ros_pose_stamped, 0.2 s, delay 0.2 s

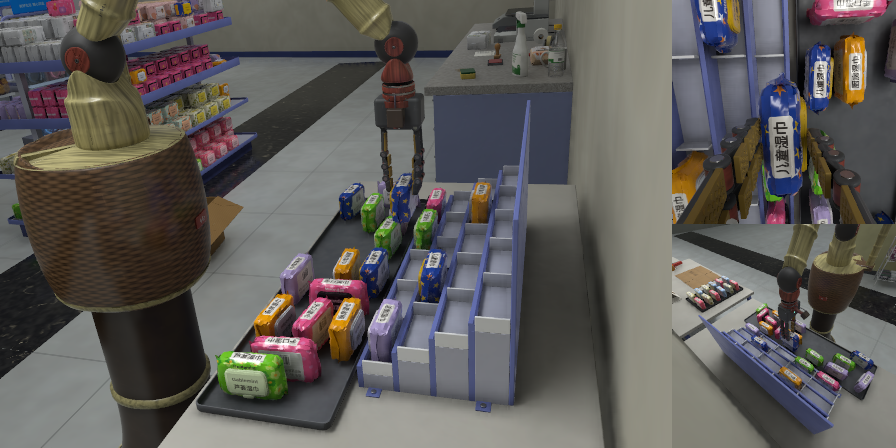R 667 -6 239, -1 0 -100, -99 12 1, 44. Base. Camera 779 -1194 678, -20 89 -40, 98 17 -10
pose: {position: {x: 0.6674, y: -0.0063, z: 0.2394}, orientation: {x: 0.662, y: -0.749, z: -0.004, w: 0.001}}
gripper: {position: 0.0438}
base: {forward: 0.0000, left: 0.0000, turn_left: 0.000}

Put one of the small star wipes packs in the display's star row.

pose: {position: {x: 0.6859, y: -0.0266, z: 0.1720}, orientation: {x: 0.659, y: -0.752, z: 0.000, w: -0.001}}
gripper: {position: 0.0413}
base: {forward: -0.0001, left: 0.0000, turn_left: 0.000}
